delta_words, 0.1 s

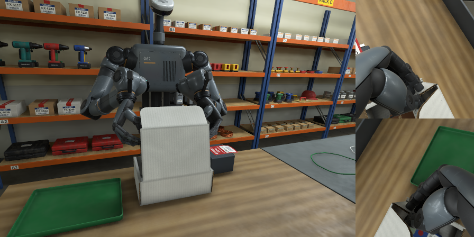R -112 238 557, 71 62 -33, -69 54 -48, 7, tips 15 31 125, 24 52 124, 6 57 125, -13 54 122. L 105 238 627, -39 61 -69, -83 -56 -3, 7, tips 15 -32 125, 24 -53 124, 6 -57 125, -13 -54 122. Base. Camera 439, 1 29 96, 100 -4 0

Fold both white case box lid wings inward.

R left 1 down 17 away 14 tipnear 3 ccw 1 tipright 3 close 7t505527491i500494498m500492497r500495498 L left 9 down 15 away 11 tipnear 4 cw 1 tipleft 1 close 7t506473491i500506498m500510497r500505498 B500500500
